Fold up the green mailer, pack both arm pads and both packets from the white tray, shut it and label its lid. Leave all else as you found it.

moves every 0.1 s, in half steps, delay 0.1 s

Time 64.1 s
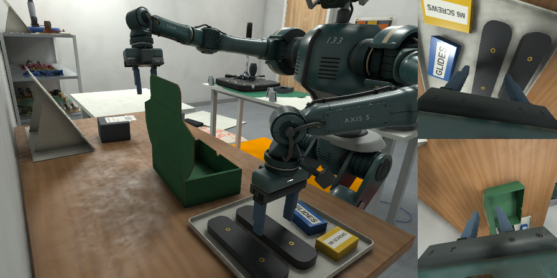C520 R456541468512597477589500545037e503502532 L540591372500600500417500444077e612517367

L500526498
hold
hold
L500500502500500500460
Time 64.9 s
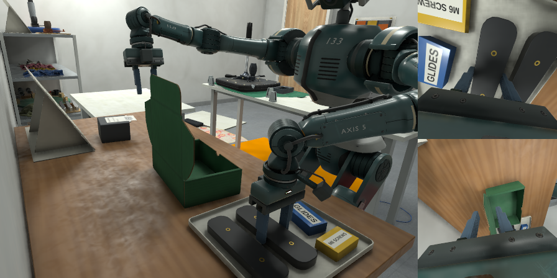C520 R456541468512597477589500545037e503502531 L540596372500600500417500444056e611518368

L500500500500500500490
L500500500500500500490
L500500500500500500490
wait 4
L500462500
L500424500
L495410507
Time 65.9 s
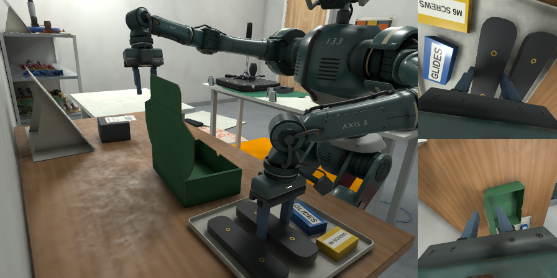C520 R456541468512597477589500545037e503502531 L540590372500600500417500444055e611517367

L488416519500502500500
L468434547500504498500e467468507
L449452577500504498500
L438470592500504498500
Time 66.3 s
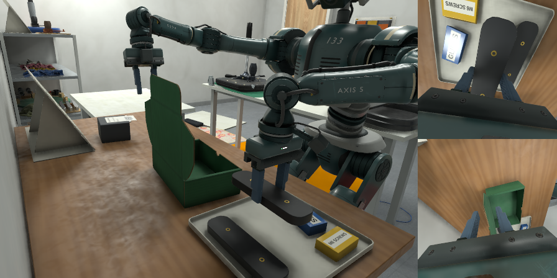C520 R457541468512597477589500545037e503502531 L535574379500600500416500446055e610511368

L437482594502506500500
L437488596
L435490597500504502500e422494546
L435494599500506502500e419492554
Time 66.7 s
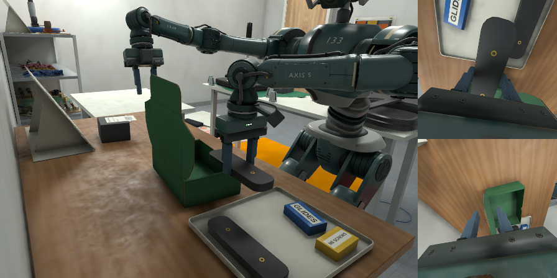C520 R456541468512597477589500545037e503502531 L521570400501600500414501449055e593509375

L435498597500506500500
L435504597500506500500
L437506596
L439506594500504502500
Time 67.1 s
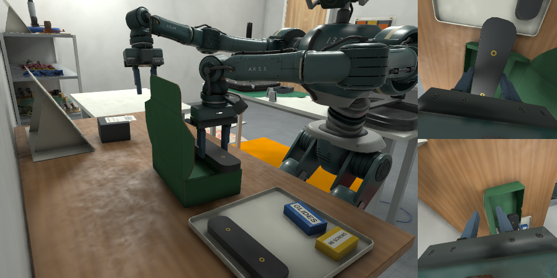C520 R456541468512597477589500545037e503502531 L506570421501600500412501452055e575509388

L444506586500506502500e441502580
L463504554
L484500520
hold
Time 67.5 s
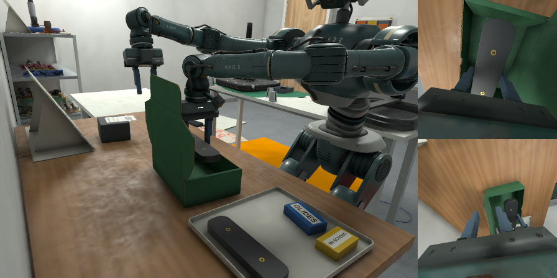C520 R456541468512597477589500545037e503502531 L496571436500600500411500455055e564510404

L500500500
hold
hold
L479520490500498500500
L462540481
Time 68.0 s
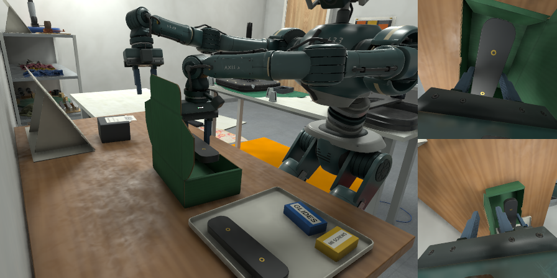C520 R456541468512597477589500545037e503502531 L495572436500600500411500455055e563510404

L468558485
L485568491
L496572496
L498570500
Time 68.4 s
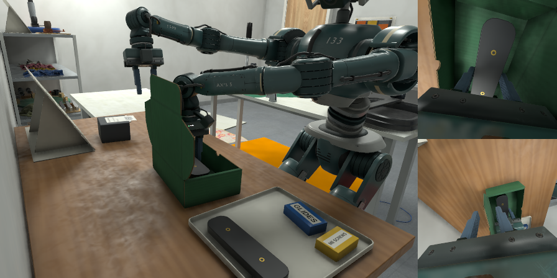C520 R456541468512597477589500545037e503502531 L490585433500600500411500454055e561518411

L500554502500498500500
L500536500500498500512
L500518500
hold
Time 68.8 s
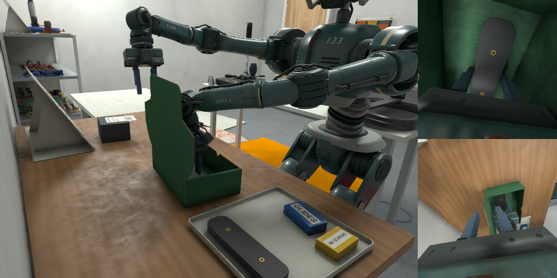C520 R456541468512597477589500545037e503502531 L490595433500600500411500453064e560524414

hold
hold
hold
L500454498e501468486
L502410500
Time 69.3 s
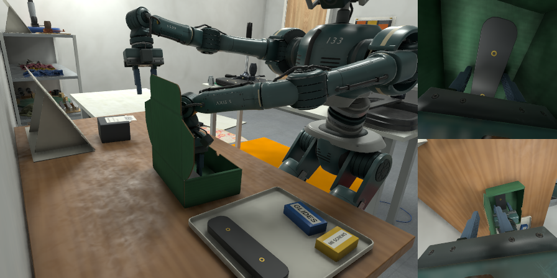C520 R456541468512597477589500545037e503502531 L490595433500600500411500454067e560525414

L512394503
L528406501500500500503
L551432471
L572462437500496498505e559470406
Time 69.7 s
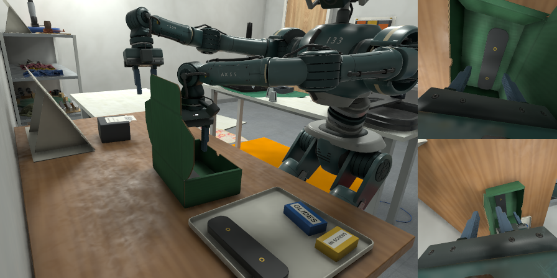C520 R456541468512597477589500545037e503502531 L494574433499600500411499454070e562514407

L580484412500494498500e575480402
L581494402500494498503e580492410
L577498396500494498500e585496420
L568498391502494500500e584494432
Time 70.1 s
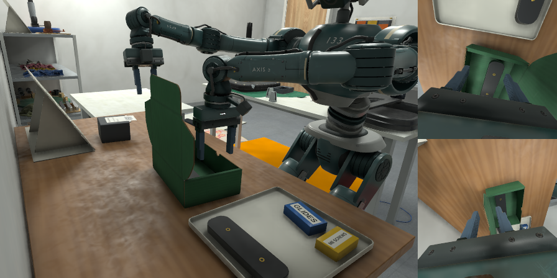C520 R456541468512597477589500545037e503502531 L511570414500600499413499450077e577509387

L551500385502494500500
L535500378500494498500
L516504374
L504510373500496500500
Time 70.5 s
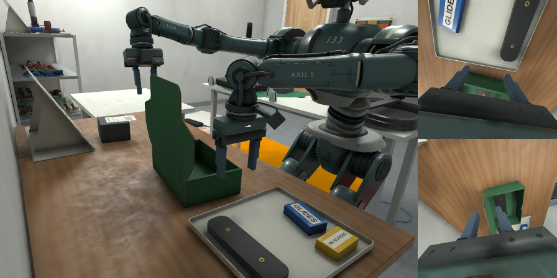C520 R456541468512597477589500545037e503502532 L521570389500600500416500446077e593509374

L501524379500494500500e506508495
L500536394498494500500
L498528434
L498512474
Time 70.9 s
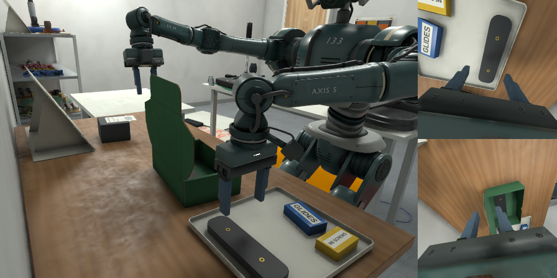C520 R456541468512597477589500545037e503502532 L522575364500600500418500443077e596511373

hold
hold
hold
hold
L507536491500500500496
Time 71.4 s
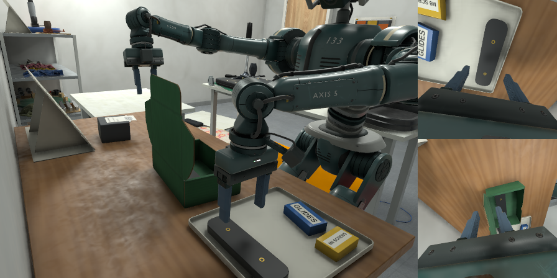C520 R456541468512597477589500545037e503502531 L522576363500600500418500443077e595512374

L513568485500502500500
L513570487
L505554493
L502548500
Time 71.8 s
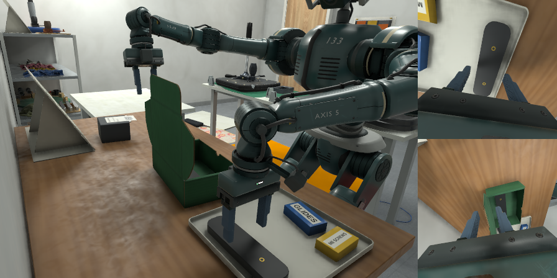C520 R456541468512597477589500545037e503502531 L524587361500600500417500444073e596517374

L500544502
L500528500
hold
hold
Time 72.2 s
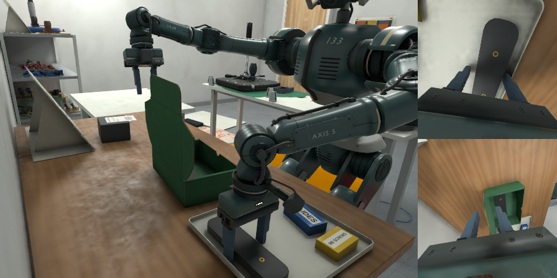C520 R456541468512597477589500545037e503502531 L524596360500600500417500444073e595522375

L500500500500500500460
L500500500500500500460
L500500500500500500460
L500500500500500500460
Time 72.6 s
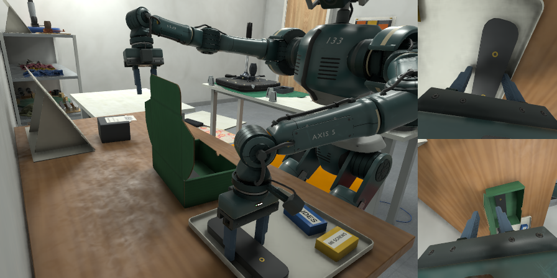C520 R456541468512597477589500545037e503502531 L524596360500600500417500444061e595522375

L500500500500500500490
L500500500500500500490
L500500500500500500490
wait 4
L500460500e503474494
L498418502e507456489
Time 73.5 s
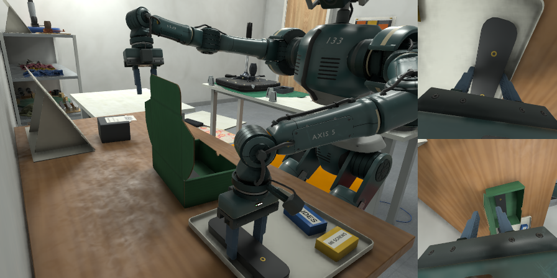C520 R456541468512597477589500545037e503502531 L524595361500600500417500444055e595522375

L499398508500502500500e509454489
L500406522e509456491
L498428560500502500500
L497452599500504500500
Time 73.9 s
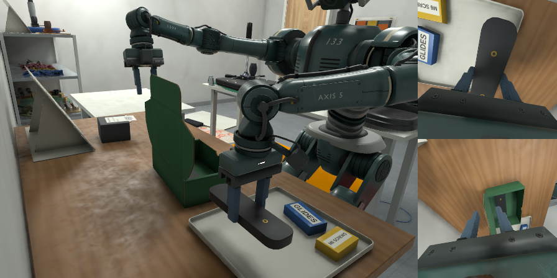C520 R456541468512597477589500545037e503502531 L524575364500600500417500445055e597512372

L495474619
L492490623502504498500
L484500624502506498500
L473502623e445498531
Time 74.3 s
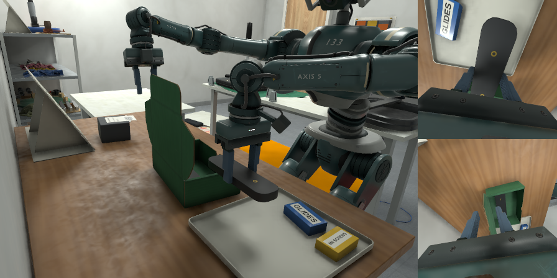C520 R456541468512597477589500545037e503502531 L522570390500600500415500448055e595509373

L457502617502504500500e430498545
L440502610502506500500e419502560
L427504603500506500500e418504572
L423502600500504502500e417504582
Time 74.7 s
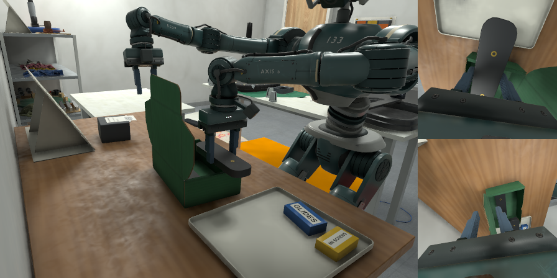C520 R456541468512597477589500545037e503502532 L511571415501600500413501451055e581509383

L423502596500504502500e424504592
L430504587500504502500
L455502554
L482500520
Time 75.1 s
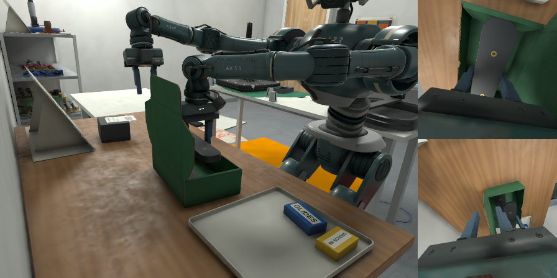C520 R456541468512597477589500545037e503502532 L495571435501600500411501453055e564511403

L496498500
hold
hold
L485518491
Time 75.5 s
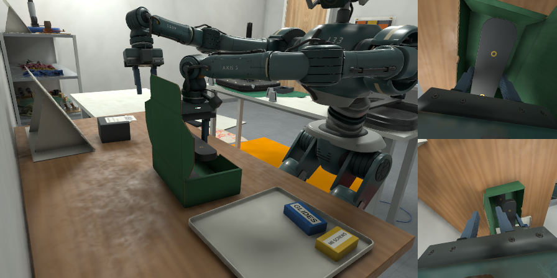C520 R456541468512597477589500545037e503502531 L494571436500600500412500453055e563511406

L472538483
L477552486
L487556493
L496554498
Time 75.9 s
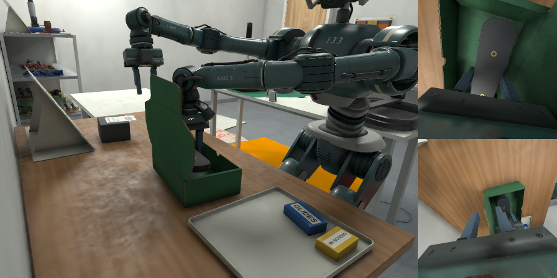C520 R456541468512597477589500545037e503502531 L490580433500600500411500454055e561515410

L500550500
L500540500
L500528500500500500512
L500514500
